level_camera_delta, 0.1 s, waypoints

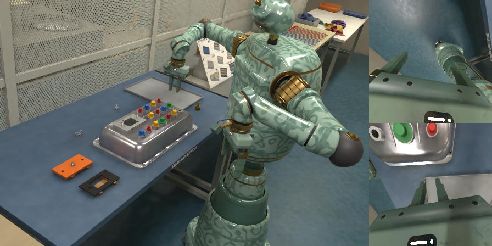R 54 702 1596, 1 100 0, -93 1 37, 25. L 240 628 928, 0 100 0, -22 0 98, 110. Base. Camera 839, 7 48 87, 99 -15 0

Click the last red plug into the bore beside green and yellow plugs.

R510516577501500501500 L500500500500500500500 B501500500
